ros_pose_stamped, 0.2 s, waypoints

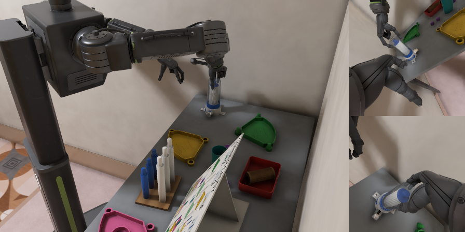R 598 -83 145, -1 -1 -100, 82 57 -1, 48, tips 11 9 105, 20 70 105, 4 70 105, -8 33 49, -18 33 44. L 483 80 132, 0 0 -100, -64 77 0, 81, tips 13 11 103, 20 -88 105, 5 -90 105, -9 -34 55, -19 -34 49. Base. Camera -228 -1019 810, 46 69 -55, 82 -57 -3
right_pose: {position: {x: 0.5978, y: -0.0831, z: 0.1452}, orientation: {x: -0.462, y: -0.887, z: 0.006, w: 0.004}}
right_gripper: {position: 0.0483}
right_thumb: {thumb_x: 0.0109, thumb_y: 0.0088, thumb_z: 0.1046}
right_index: {index_x: 0.0199, index_y: 0.0699, index_z: 0.1054}
right_middle: {middle_x: 0.0041, middle_y: 0.0695, middle_z: 0.1051}
right_ring: {ring_x: -0.0083, ring_y: 0.0335, ring_z: 0.0489}
right_little: {little_x: -0.0179, little_y: 0.0330, little_z: 0.0439}
left_pose: {position: {x: 0.4832, y: 0.0798, z: 0.1316}, orientation: {x: -0.338, y: 0.941, z: -0.001, w: 0.000}}
left_gripper: {position: 0.0806}
left_thumb: {thumb_x: 0.0127, thumb_y: 0.0108, thumb_z: 0.1030}
left_index: {index_x: 0.0197, index_y: -0.0877, index_z: 0.1048}
left_middle: {middle_x: 0.0054, middle_y: -0.0896, middle_z: 0.1051}
left_ring: {ring_x: -0.0085, ring_y: -0.0338, ring_z: 0.0555}
left_little: {little_x: -0.0187, little_y: -0.0338, little_z: 0.0490}
base: {forward: 0.0000, left: 0.0000, turn_left: 0.000}

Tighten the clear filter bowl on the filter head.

right_pose: {position: {x: 0.5982, y: -0.0829, z: 0.1455}, orientation: {x: -0.691, y: -0.723, z: 0.001, w: 0.001}}
right_gripper: {position: 0.0335}
right_thumb: {thumb_x: 0.0180, thumb_y: 0.0573, thumb_z: 0.0847}
right_index: {index_x: 0.0175, index_y: 0.0409, index_z: 0.0985}
right_middle: {middle_x: 0.0043, middle_y: 0.0426, middle_z: 0.0961}
right_ring: {ring_x: -0.0083, ring_y: 0.0345, ring_z: 0.0481}
right_little: {little_x: -0.0179, little_y: 0.0340, little_z: 0.0432}
left_pose: {position: {x: 0.4826, y: 0.0791, z: 0.1322}, orientation: {x: -0.338, y: 0.941, z: -0.001, w: 0.001}}
left_thumb: {thumb_x: 0.0127, thumb_y: 0.0110, thumb_z: 0.1036}
left_index: {index_x: 0.0197, index_y: -0.0894, index_z: 0.1048}
left_middle: {middle_x: 0.0054, middle_y: -0.0893, middle_z: 0.1056}
left_ring: {ring_x: -0.0085, ring_y: -0.0338, ring_z: 0.0549}
left_little: {little_x: -0.0181, little_y: -0.0335, little_z: 0.0482}
base: {forward: 0.0000, left: -0.0001, turn_left: 0.000}
